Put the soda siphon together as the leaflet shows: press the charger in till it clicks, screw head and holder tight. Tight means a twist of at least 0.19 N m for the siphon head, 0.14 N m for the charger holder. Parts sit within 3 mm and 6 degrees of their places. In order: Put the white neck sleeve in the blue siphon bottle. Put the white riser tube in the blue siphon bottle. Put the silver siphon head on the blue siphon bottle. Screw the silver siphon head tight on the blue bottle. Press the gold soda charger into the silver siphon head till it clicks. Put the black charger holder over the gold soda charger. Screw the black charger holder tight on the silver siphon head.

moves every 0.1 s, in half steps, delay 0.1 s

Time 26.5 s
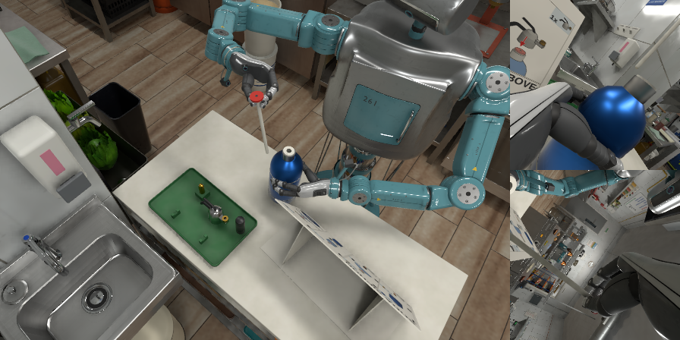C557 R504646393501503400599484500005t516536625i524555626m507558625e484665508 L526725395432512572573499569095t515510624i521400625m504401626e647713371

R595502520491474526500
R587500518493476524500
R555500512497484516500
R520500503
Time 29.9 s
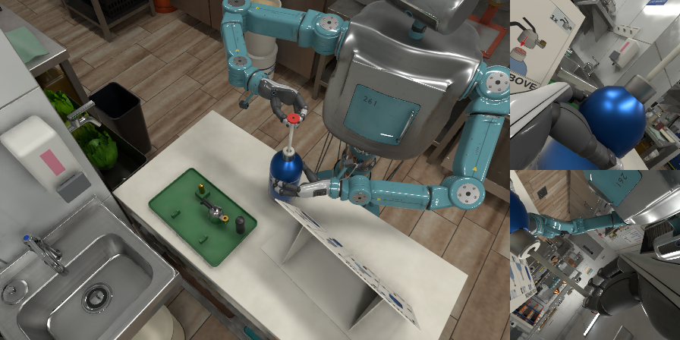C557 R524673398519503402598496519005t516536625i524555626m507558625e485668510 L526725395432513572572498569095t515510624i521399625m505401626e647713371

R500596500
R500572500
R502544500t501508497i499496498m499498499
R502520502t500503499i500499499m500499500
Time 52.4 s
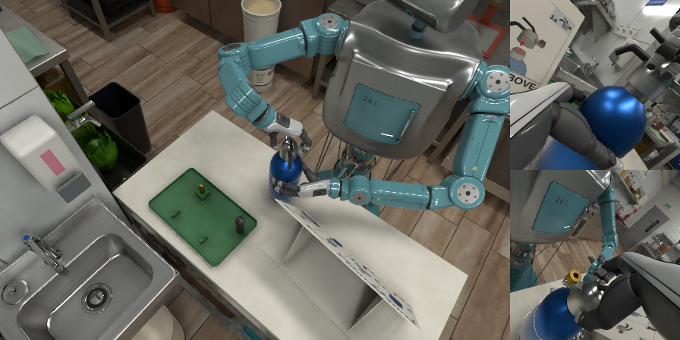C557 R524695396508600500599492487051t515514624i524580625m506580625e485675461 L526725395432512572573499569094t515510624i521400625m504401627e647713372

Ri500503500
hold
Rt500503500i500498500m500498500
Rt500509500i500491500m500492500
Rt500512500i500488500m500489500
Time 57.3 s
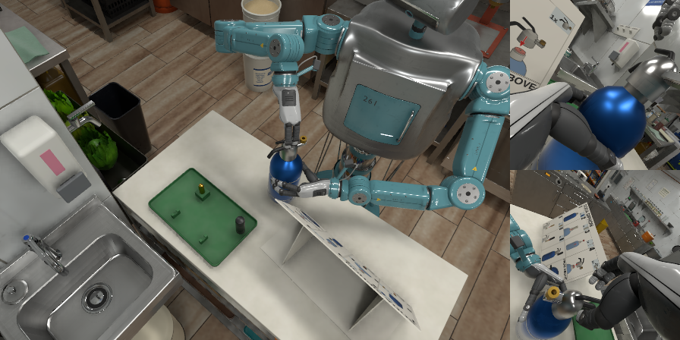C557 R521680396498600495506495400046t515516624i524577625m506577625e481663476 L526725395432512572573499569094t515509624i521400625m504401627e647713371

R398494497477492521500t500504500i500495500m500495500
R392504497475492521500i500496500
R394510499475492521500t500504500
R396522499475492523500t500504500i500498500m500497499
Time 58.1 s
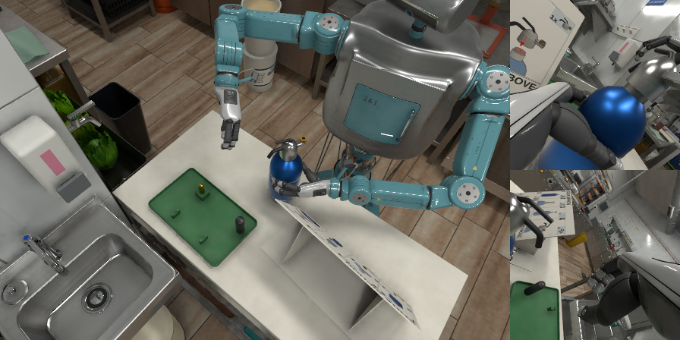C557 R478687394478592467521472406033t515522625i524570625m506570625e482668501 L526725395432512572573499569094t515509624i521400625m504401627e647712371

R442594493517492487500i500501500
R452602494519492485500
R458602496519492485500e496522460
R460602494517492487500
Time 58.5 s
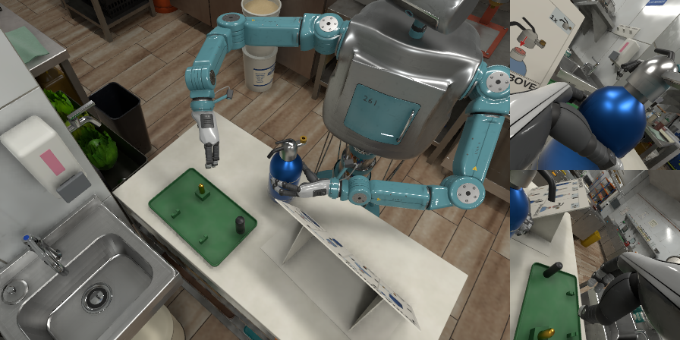C557 R467708393490597479525482405034t515522625i524571625m506571625e481673495 L526725395432512572573499569094t515509624i521400625m504401627e647712371

R460602494517494487500
R460604494517494485500
R468584495516494489500
R484544499
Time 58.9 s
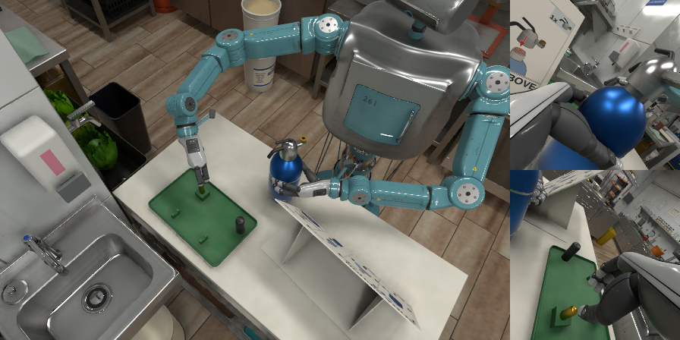C557 R459730392501600491529491405034t515522625i524571625m506571625e481679483 L526725395432512572573499569094t515510624i521400625m505401627e647713371

R494510500502500500500
hold
hold
R500530500
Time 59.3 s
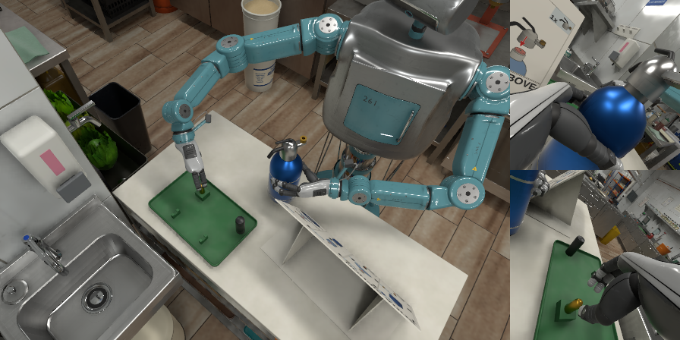C557 R457733392503600493529492405034t515522625i524571625m506571625e482682479 L526725395432512572573499569094t515510624i521400625m505401627e647713371

R500556500
R500556500
R500538500
R500520500
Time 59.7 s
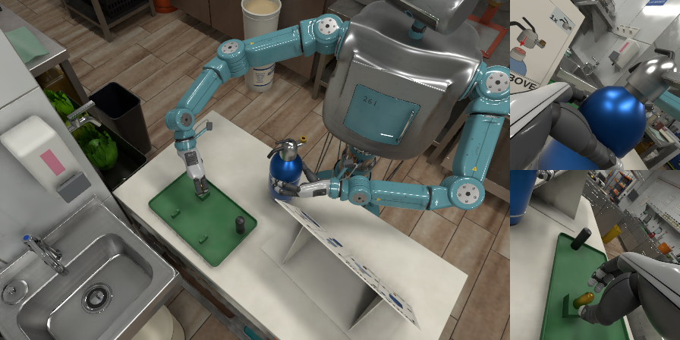C557 R457742392502600493529493405034t515522625i524571625m506571625e483685477 L526725395432512572573499569094t515510624i521400625m505401627e647713371

hold
hold
Rt500504500i500497500m500498500
Rt500506500i500495500m500495500
Rt500506500
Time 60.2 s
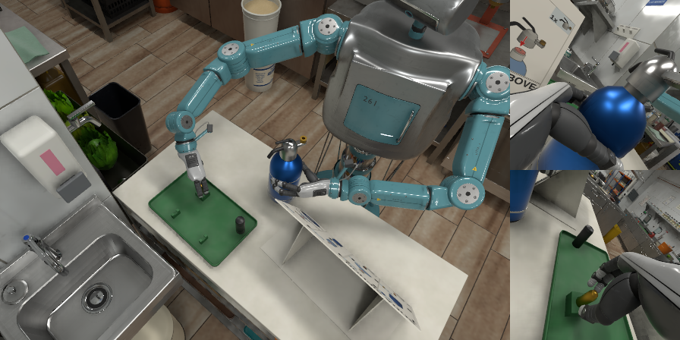C557 R457744392502600493529493405031t515524625i524570625m506571625e483686477 L526725395432512572573499569094t515510624i521400625m505401627e647713371

Rt500505500i500495500m500495500
Rt500505500i500495500m500495500
Rt500505500i500495500m500495500
Rt500505500i500495500m500495500
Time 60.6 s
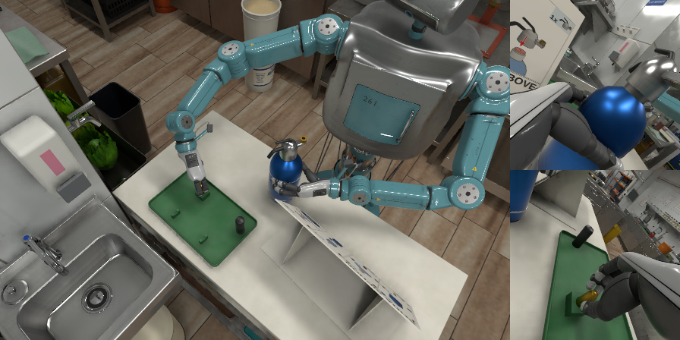C557 R457744392502600493529493405018t515531625i524564625m506564625e483686477 L526725395432512572573499569094t515510624i521400625m505401627e647713371

Rt500505500i500495500m500495500
Rt500503500i500495500m500495500
R500502500t500504498i499498499m500499499
R500502500t501512496i499496498m500496498
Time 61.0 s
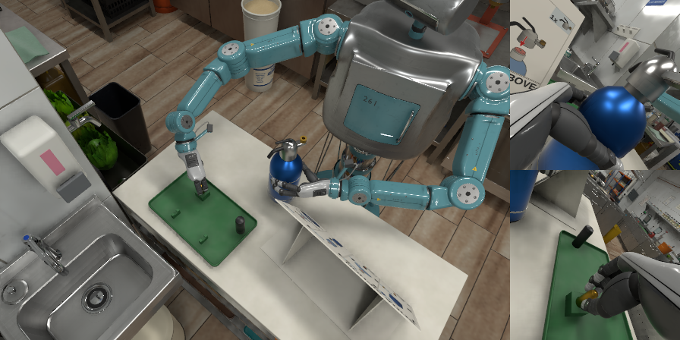C557 R457744392502600493529492405012t515533625i524560626m506560626e483686477 L526725395432512572573499569094t515510624i521400625m505401627e647713371

Rt502519493i498493497m500494496
R500500500t502520493i498491497m500492496
R500492500m499491496
R500482500
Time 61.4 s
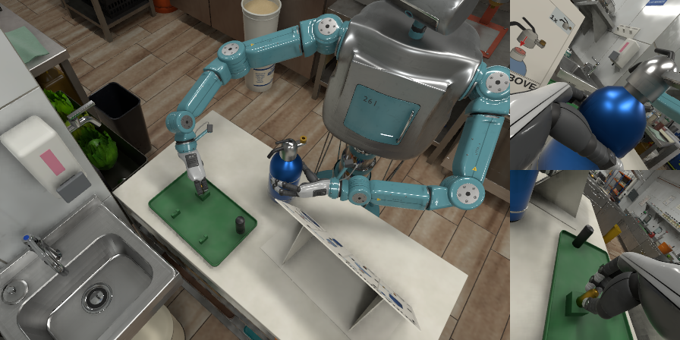C557 R457744393502600493529493405009t515536624i524560625m507560625e483686477 L526725395432512572573499569094t515510624i521400625m505401627e647713371

R500466500
R500454500
R498468500
R500488500
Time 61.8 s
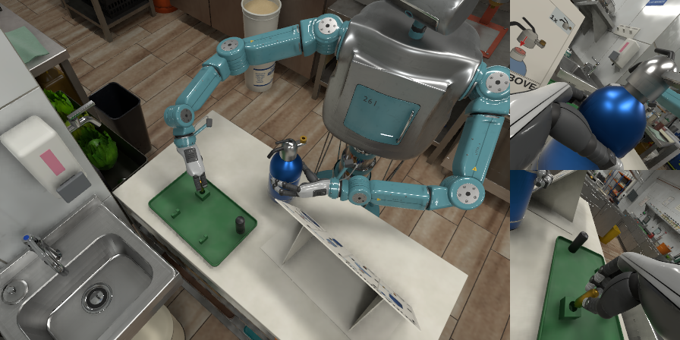C557 R457736393502600493529492405009t515536624i524560625m506560625e483684478 L526725395432512572573499569094t515510624i521400625m505401627e647713371

hold
hold
R514460501e495476514
R530418503
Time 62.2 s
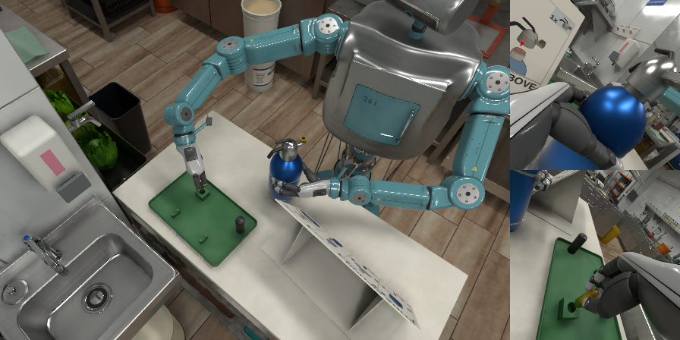C557 R458735393502600493529493405009t515536624i524560625m506559625e482683479 L526725395432512572573499569094t515510624i521400625m505401627e647713371

R538400504
R538402504502500500500
R536402502
R536402504
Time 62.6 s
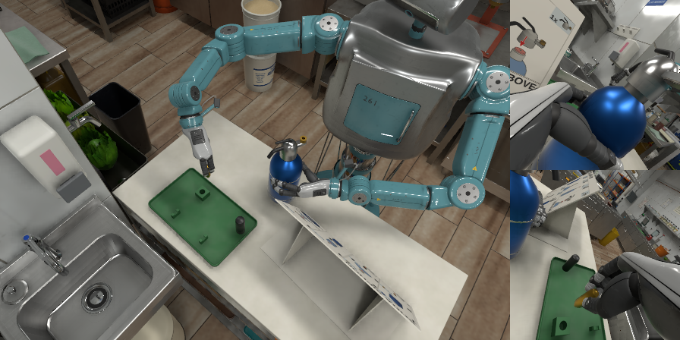C557 R466714393502600493529493405009t515536624i524560625m506559625e481675484 L526725395432512572573499569094t515510624i521400625m505401627e647713371

R538402504
R540404504
R548408506e498466498
R560414507
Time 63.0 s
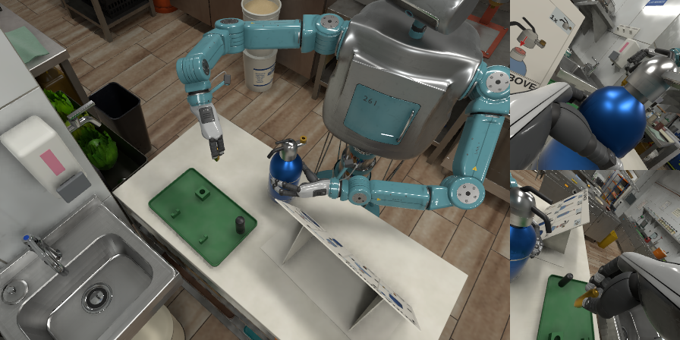C557 R474693394502600493529493405009t515536624i524560625m505559625e481670485 L526725395432512572573499569094t515510624i521400625m505401627e647713371

R572426507
R580438508t501518494i499490497
R591454510
R599468510
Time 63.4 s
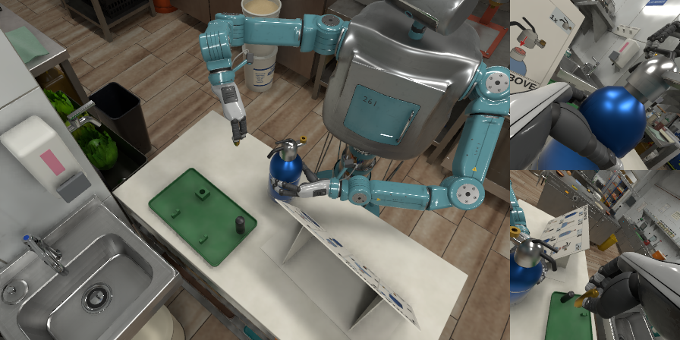C557 R490678396502600493529493404008t515536624i524560625m506560625e480664485 L526725395432512572573499569094t515510624i521400625m505401627e647713371

R603482509
R603492511
R603496511
R603498511e503486474
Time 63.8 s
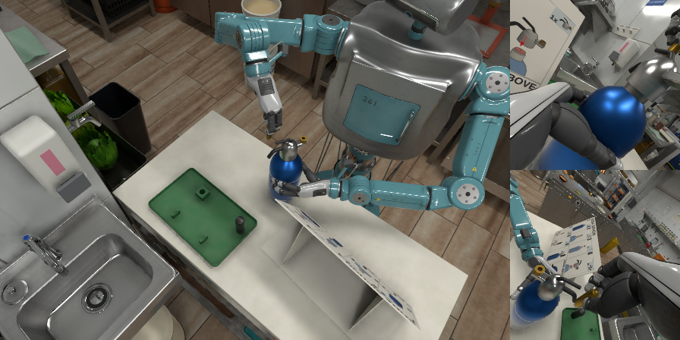C557 R512675399501600493529493404008t515536624i525559625m505560625e481662484 L526725395432512572573499569094t515510624i521400625m505401627e647713371

R605500511e505478468
R599502512e506480462
R560500507
R520500503
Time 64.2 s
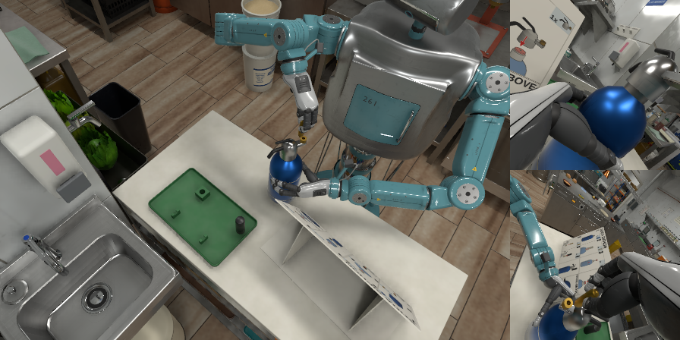C557 R534675401501600494529493405008t515536624i525559625m505560625e481659477 L526725395432512572573499569094t515509624i521400625m505401627e647713371

hold
R498500500
hold
hold
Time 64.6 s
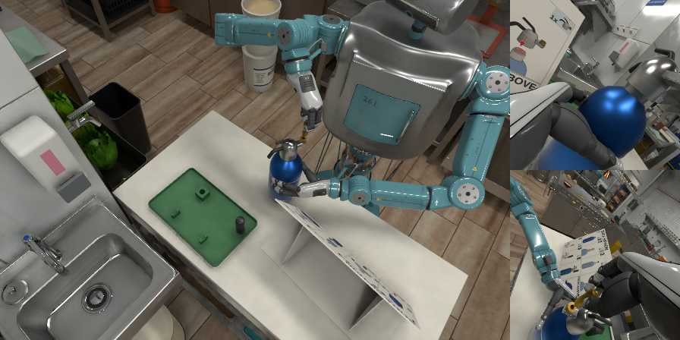C557 R534675401502600494529493405008t515536624i525559625m505560625e481658476 L526725395432512572573499569094t515510624i521400625m505401627e647713371

hold
R498500498
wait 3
R500502502498500500500
R500506504496500500500
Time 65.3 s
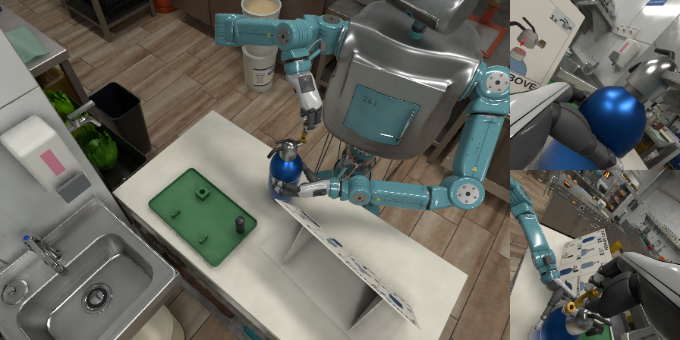C557 R534675401502600494529493405008t515536624i525559625m505560625e481658476 L526725395432512572573499569094t515510624i521400625m505401627e647713371

R500506506494500498500
R500506506494500496500
R498506504496500498500
R500508500
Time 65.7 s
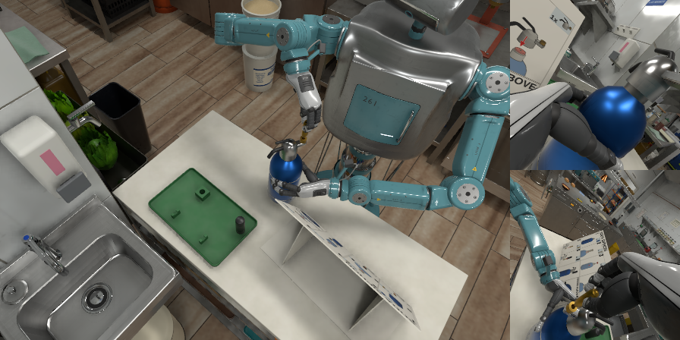C557 R534676402503599490529489405008t515536624i525559625m505560625e481660479 L526725395432512572573499569094t515510624i521400625m505401627e647713371

R500508500
R500510500
hold
hold
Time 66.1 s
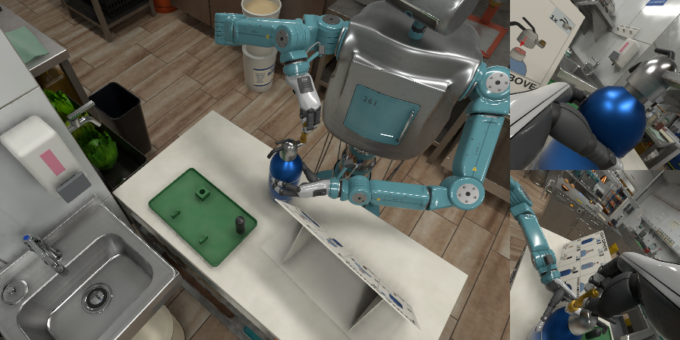C557 R534677402503599489529489405008t515536624i525559625m505560625e481661480 L526725395432512572573499569094t515510624i521400625m505401627e647713371

Ri497490496
hold
R500502500
R500506500
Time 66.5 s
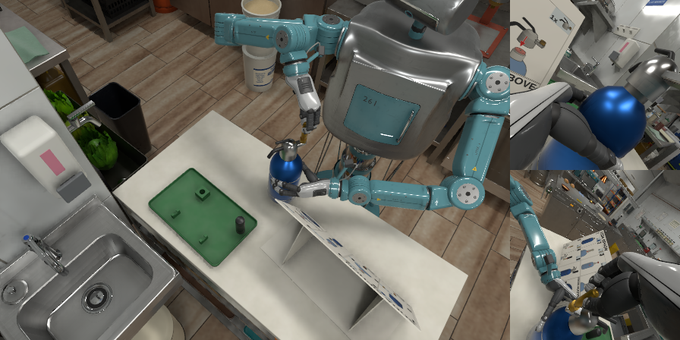C557 R534678402503599489529489405008t515536624i524559625m505560625e481661480 L526725395432512572573499569094t515510624i521400625m505401627e647713371

R498508500
R498510500
R500512498
R500512498
